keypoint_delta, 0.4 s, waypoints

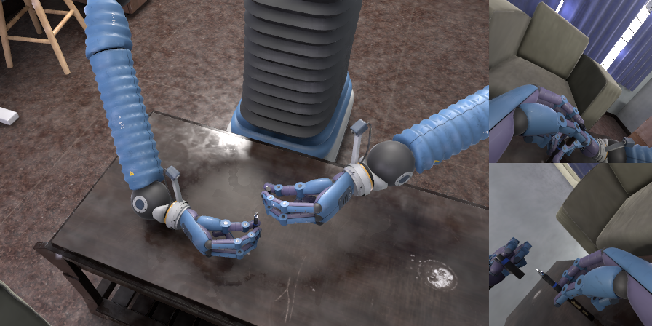R 20 729 431, 99 4 12, 12 3 -99, 7, tips 14 31 144, 24 53 142, 6 53 142, -9 36 58. L 51 622 444, -94 23 24, 25 0 97, 10, tips 15 -28 144, 24 -52 142, 6 -53 142, -9 -34 60. Camera 807, 0 77 64, 100 0 0

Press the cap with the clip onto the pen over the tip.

R500501501502501491500500505t500511499i498493497m499494496r500499500 L485489502491498469500498487t500493500i500503499m500502498r500501501
